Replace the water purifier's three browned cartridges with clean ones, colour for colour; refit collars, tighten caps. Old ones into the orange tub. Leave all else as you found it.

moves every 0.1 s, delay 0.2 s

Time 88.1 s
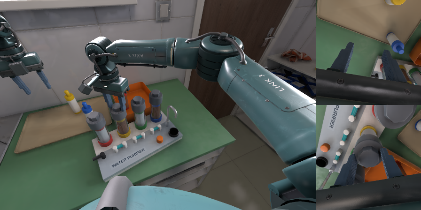C543 R462596344500600500405500531046e535537324 L389583356500600500585500552054e396530281

R500500500500500500460
R500500500500500500460
R501500500500499500462
R501500500500496500500
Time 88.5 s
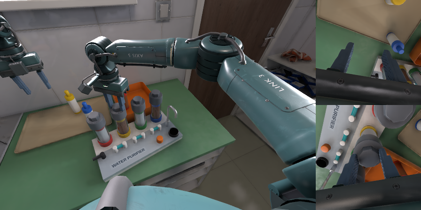C543 R462596344500600500405500532038e534537324 L389583356500600500585500552054e396530281

R501500500500479500500
R501500500500460500500
R500500500500450500500
R500500500500448500500
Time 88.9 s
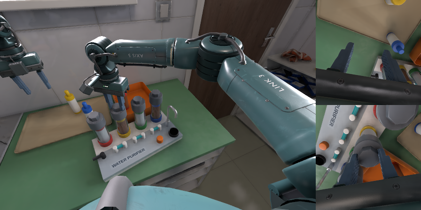C543 R462596344500600500402500519036e535537324 L389583356500600500585500552054e396530281

R500500500500448501500
R500500500500449501500
R500500499500449501500
R500500499500448501500
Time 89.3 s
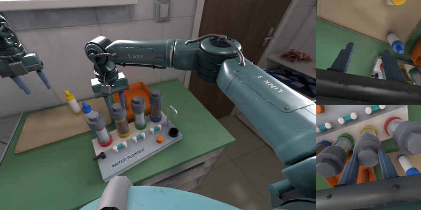C543 R462596344500600500415500447036e534538325 L389583356500600500585500552054e396530281

R500500499500448501500
R500500499500448501500
R500500499500449500500
R500500499500449500500
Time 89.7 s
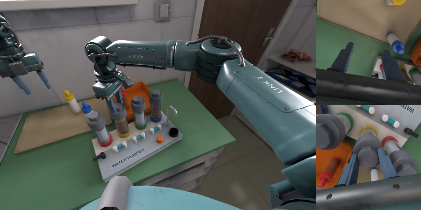C543 R462596344500600500476500403036e535539325 L389583356500600500585500552054e396530281

R500500499500448500500
R500500499500448500500
R500500499500448500500
R500500498500448500500
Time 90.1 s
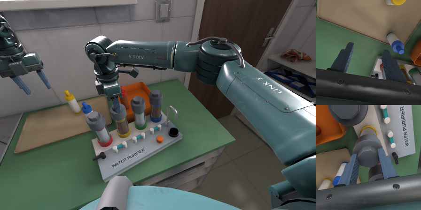C543 R462596344500600500550500413036e535540325 L389583356500600500585500552054e396530281

R500500498500449500500
R500500498500449500500
R500500498500448500500
R500500498500448501500
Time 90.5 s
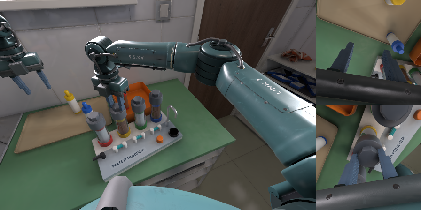C543 R462596344500600500596500472036e535540325 L389583356500600500585500552054e396530281

R500500498500448500500
R500500498500448500500
R500500498500448500500
R500500498500452500510
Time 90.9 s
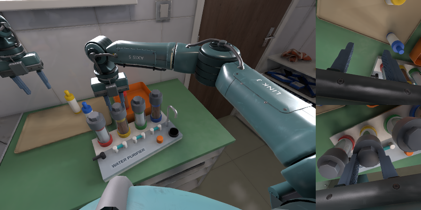C543 R462596344500600501588500547036e535541325 L389583356500600500585500552054e396530281

R500500498500470500509
R500500499500489500500
hold
R500500500500504500500
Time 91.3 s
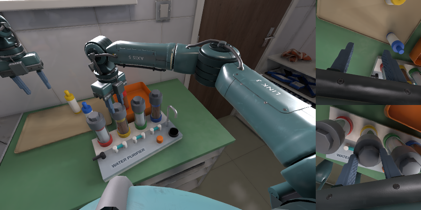C543 R462596344500600500543500590045e535541325 L389583356500600500585500552054e396530281

R500500500500521500500
R500500500500540500500
R500500500499550500500
R500500500499552500500
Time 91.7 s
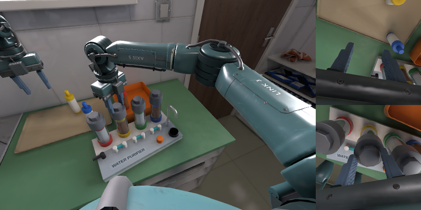C543 R462595344500600500553500585045e535541325 L389583356500600500585500552054e396530281

R500500500500552500500
R500500500500551500500
R500500500500551500500
R500500500500552500500
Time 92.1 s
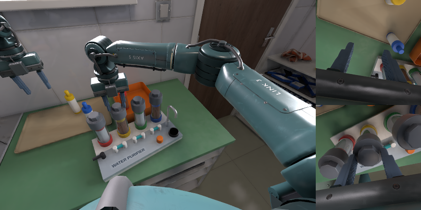C543 R462596344500600500597500526045e535541325 L389583356500600500585500552054e396530281

R500500500500552500500
R500500500500551500500
R500500500499551500500
R500500500499551500500
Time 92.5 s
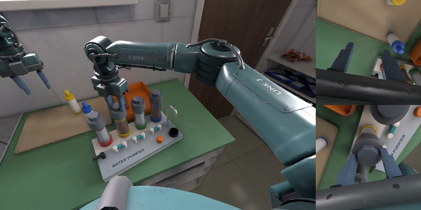C543 R462596344500600500587500451045e535541325 L389583356500600500585500552054e396530281

R500500500500552500500
R500499500500552500500
R500499500500551500500e499496500
R500500500500551500500
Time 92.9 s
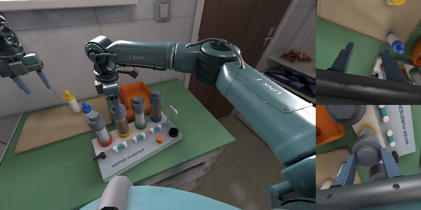C543 R462596344500600500529500404045e535540325 L389583356500600500585500552054e396530281

R500501500500552500500
R500500500499552500500
R500500500499551500500
R500500500500551500500
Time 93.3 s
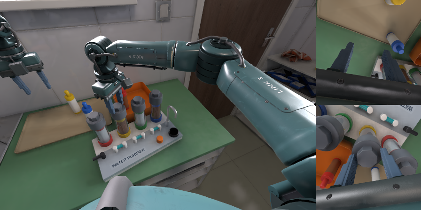C543 R462596344500600500455500411045e535539325 L389583356500600500585500552054e396530281

R500500500500551500500
R500500500500552500500
R500500500499552499500
R500500500499548500500
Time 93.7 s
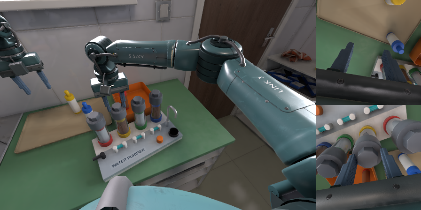C543 R462596344499600500406499467045e535539325 L389583356500600500585500552054e396530281

R500500500500530500500
hold
hold
R500500500500500500500
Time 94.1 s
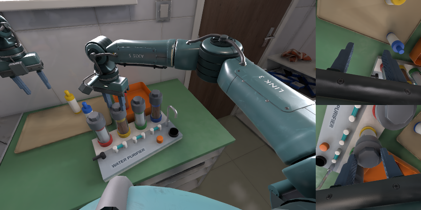C543 R462596344500600500405500530045e535538325 L389583356500600500585500552054e396530281

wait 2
R500500500500500500460
R500500500500500500460
R500500500500500500460
R500500500500500500490
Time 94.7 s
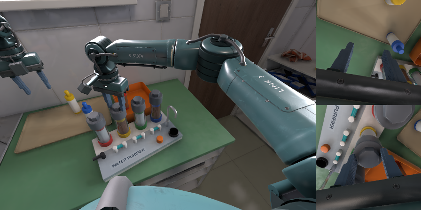C543 R462596344500600500405500531043e535538325 L389583356500600500585500552054e396530281

R500500500500496500490
R500500500500479500490
R500500500500460500500
R500500500500450500500
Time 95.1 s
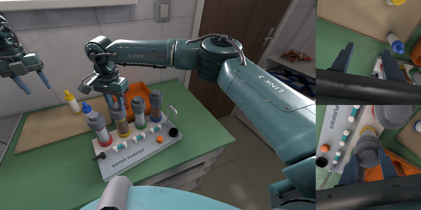C543 R462596344500600500404500529036e535538325 L389583356500600500585500552054e396530281

R500500500500449500500
R499500500500449500500
R499500500500448500500
R499500500500448501500
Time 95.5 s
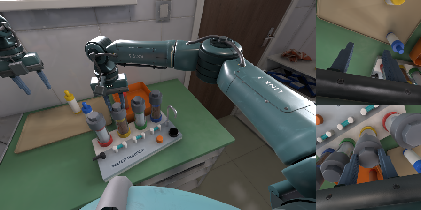C543 R462596344500600500407500464036e535539325 L389583356500600500585500552054e396530281

R498500500500448501500
R498500500500448501500
R498500499500448501500
R498500499500449501500
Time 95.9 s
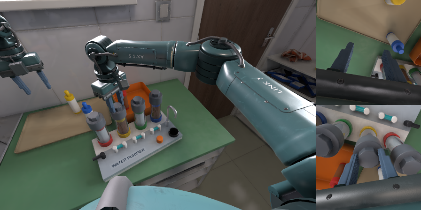C543 R463595344501600500458500409036e535540325 L389583356500600500585500552054e396530281

R498500498500449501500
R498500498500448501500
R498500498500448501500
R498500497500448501500
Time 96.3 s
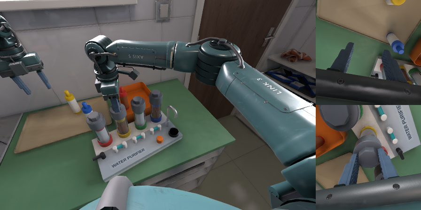C543 R463595344501600500532500405036e535540325 L389583356500600500585500552054e396530281

R498500497500448501500
R498500497499448501500
R499500497499448501500
R499500496499448501500
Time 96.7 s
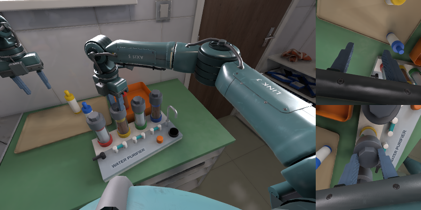C543 R462595344501600501589499454036e534540324 L389583356500600500585500552054e396530281

R499500496499448501500
R500500496499448501500
R500500496499448501500
R501500497499448500500
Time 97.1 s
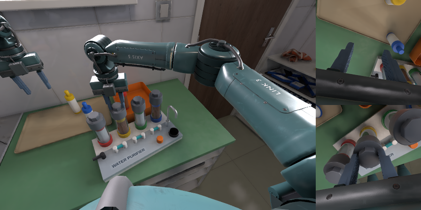C543 R462595345501600501596499529036e534541324 L389583356500600500585500552054e396530281

R501499497499452500500
R501498498499470500500
R501497498499488500500
R501497498
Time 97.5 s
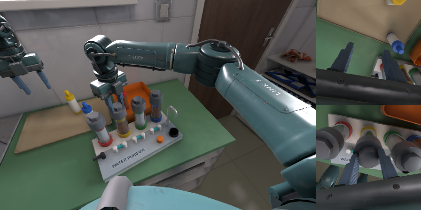C543 R462595344500600501551499586036e535541325 L389583356500600500585500552054e396530281

hold
R500499499499501499500
hold
hold
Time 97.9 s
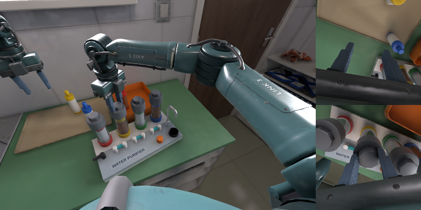C543 R462594344499600501541499591036e535541325 L389583356500600500585500552054e396530281

R501485499 L512500498
R503471500499502500500 L526501496
R513463507500508500500 L538502494
R525464516500513500500 L545503493
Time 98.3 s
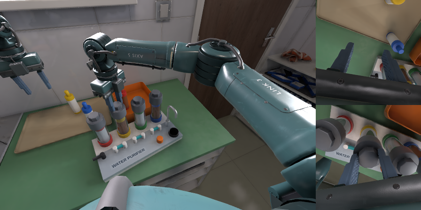C543 R462592344500600500542500591036e535540324 L391583355500600500585500552054e395530280

R536472524500515500500 L549503493
R542483527500515500500 L550503493
R545491529500514500500 L550503493
R546495530500513500500 L549503493
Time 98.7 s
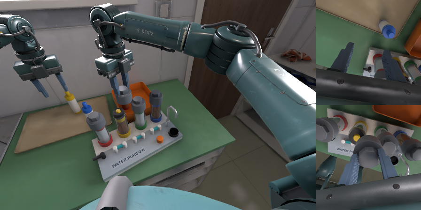C543 R472578350500600500556500583036e542533326 L409584353500600500585500552054e394528279

R546498530500512500500 L549503493
R546498530500512500500 L549504493
R546498530500512500500 L549504493e517495511
R545498530500513500500e521496498 L549505493
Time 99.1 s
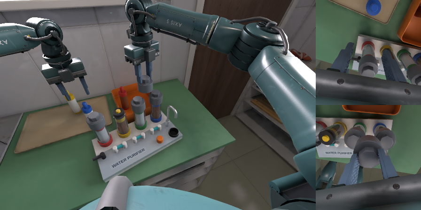C543 R491575363500600500571500570036e556532327 L431586349500600500585500552054e398527281

R545498530500513499500 L549508492
R544498529500512499500 L546511493
R538499525501510500500 L535515495
R530499519501508500500 L523517496
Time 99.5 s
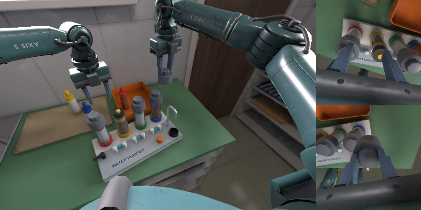C543 R511574376500600499583501556036e566531326 L452588346500600500585500552054e406525286

R516499510 L511512498
R505499504
L500500500
hold
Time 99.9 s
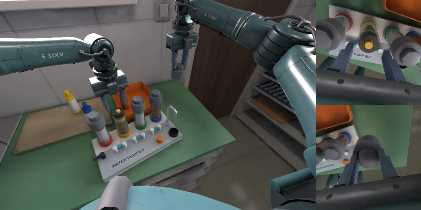C543 R524574384500600500589500546036e569532325 L463594344500600500585500552054e411528290

L500501500
L500508500
L499516500
L500521500
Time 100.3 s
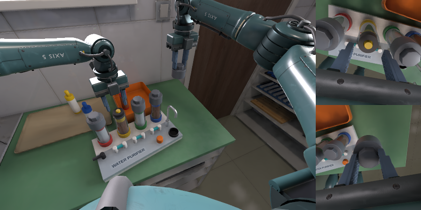C543 R524573384500600500589500546036e569532325 L463595344500600500585500552054e411528290

L500520500
L500512500
hold
hold
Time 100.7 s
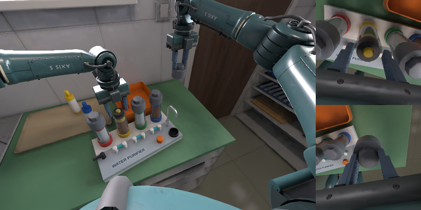C543 R524573384500600500589500546036e569532325 L463603344500600500585500552054e411532291

L500499500500500500483
hold
hold
hold
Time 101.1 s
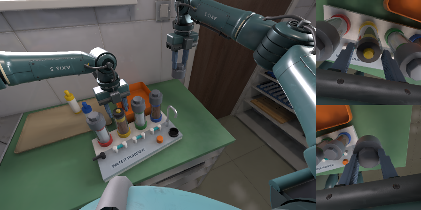C543 R524573384500600500589500546036e569532325 L463603344500600500585500552048e411532291

L500498500
L500489500
L500478500500499500493
L502469498500497500504
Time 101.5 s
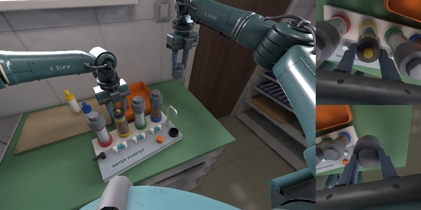C543 R524573384500600500589500546036e569532325 L463602344500600500585500552042e411532291

L505466494500495500500
L514474482500490500500
L523487470500486500500
L527505465500486500500e503489498
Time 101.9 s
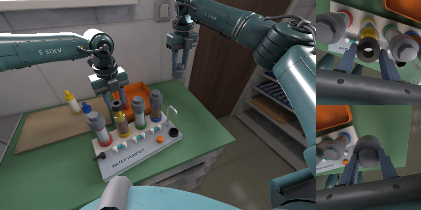C543 R524574384500600500589500546036e569532325 L465589342500600500582500557042e411526289

L526520466500488500500
R500500500 L522533472499488500500
L517541478499488500500
L512546484500488499500
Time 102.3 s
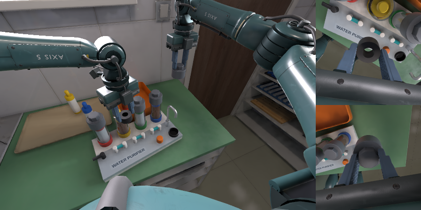C543 R524573384500600500589500546036e569532325 L475593327500600501569500572042e412522289

L508549489500488499500
L505550494500488500500
L503549497500489500500
L501543498500491500500
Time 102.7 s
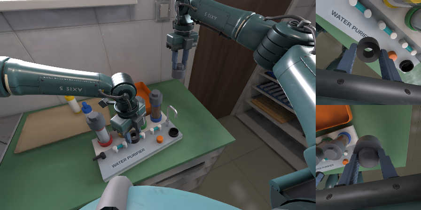C543 R524573384500600500589500546036e569532325 L480614321500600500555500584042e415529292

L500535499500493500500
L500524499501496500500
L500515500501498500500
L500507500
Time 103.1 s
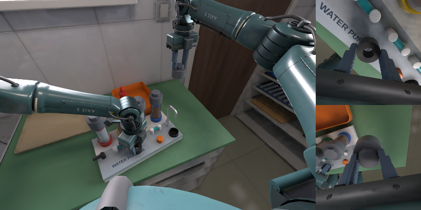C543 R524573384500600500589500546036e569532325 L481631320500600500544500590042e418540295

hold
hold
L500501500
L500501500500500500511
L499500500
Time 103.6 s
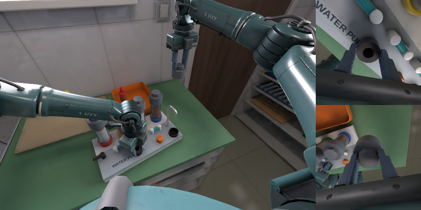C543 R524574384500600500589500546036e569532325 L481633320500600500543500590042e419542295

hold
hold
L500497500
L500487500501502502500
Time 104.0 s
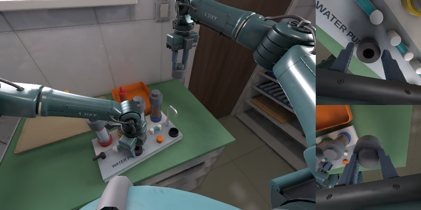C543 R524574384500600500589500546036e569532325 L481633320500600500543500590053e419542295

L500474500502504505500
L499460502505509510500e512466500
L497451504508513514480e517457498
L494449508510515516500
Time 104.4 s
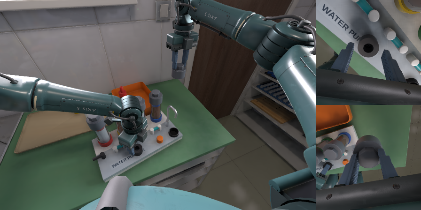C543 R524573384500600500589500546036e569532325 L480625320495600503547500589053e420538295

L491451512511515516500
L485456518512515516500
L481462524513515515500
L477470530514515514500
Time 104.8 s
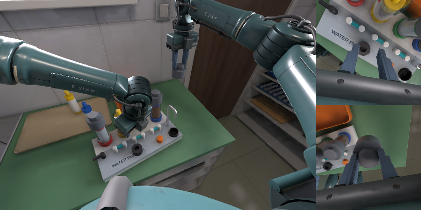C543 R524573384500600500589500546036e569531325 L477604325475594522565500576033e426520293

L476479532515515513500
L481494525514513511500
L487506517512511508500
L494507508507507504500
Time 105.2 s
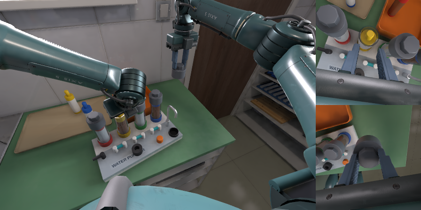C543 R524573384500600500589500546036e569531325 L467593337465581548581500559033e426510289

hold
L500500500
hold
L500501501
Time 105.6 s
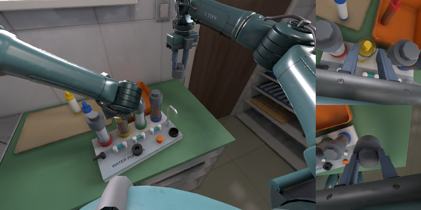C543 R524573384500600500589500546036e569531325 L465595340465574557585500552033e426510289

L497507505e503502502
L493512509500500501500
L492515511
L493515510
L495509506
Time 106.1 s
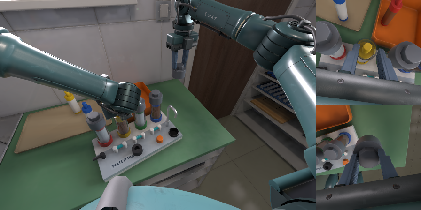C543 R524573384500600500589500546036e569532325 L464597342465574557585500552033e426511290

L498502502500500500467
hold
hold
L500500500
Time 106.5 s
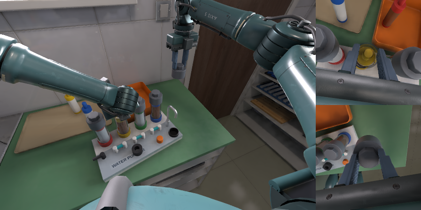C543 R524574384500600500589500546036e569532325 L462601345465574557585500552033e426514291

hold
hold
L500498500
L500487500
L500472500
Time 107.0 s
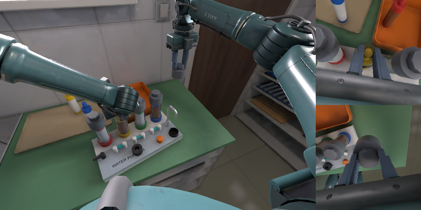C543 R524573384500600500589500546036e569532325 L462601345465574557585500552017e426514291

L501456500
L501448499e494471482
L502442498e495471481
L502442498e493474481
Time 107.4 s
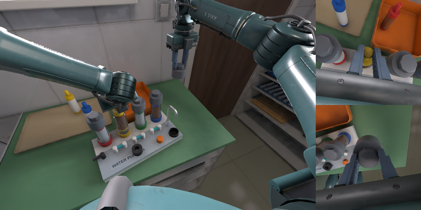C543 R524573384500600500589500546036e569531325 L462590345465575556585501552017e424509288

L501444499501503500500e491477480
L500448501501508499500e487481479
L499460510501518500500e478491481
L498480519500527500500e470505487
